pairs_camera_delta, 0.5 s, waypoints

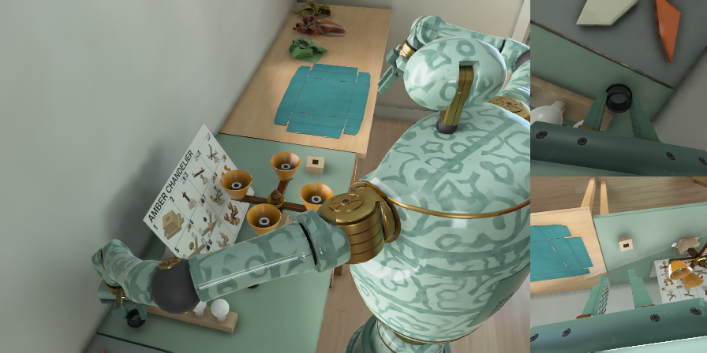R 364 -281 1409, -45 63 64, -14 65 -74, 31. L -326 342 1131, 3 75 66, -100 -2 7, 36. Base. Camera 1047, -3 -76 -66

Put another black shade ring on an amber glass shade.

R: position x=+0 y=+0 z=+0 | L: position x=+26 y=-174 z=-90 rotation rx=+0.0 ry=+0.1 rz=-0.1 grip=-36 | base forward=+0 left=+0 turn_left=+0.0
